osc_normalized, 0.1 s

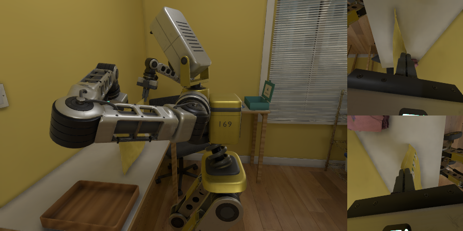R 348 -324 1073, 26 8 -96, -97 3 -26, 2. L 363 53 1084, 21 -48 -85, 97 -4 26, 1. Base. Camera 16 755 1302, 14 -95 -29, -99 -14 -4

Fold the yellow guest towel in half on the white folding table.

[0.037, -0.001, -0.034, 0.002, 0.016, 0.000, 0.91, 0.035, 0.001, -0.032, 0.001, 0.013, -0.001, 1.00, 0.000, 0.000, 0.000]
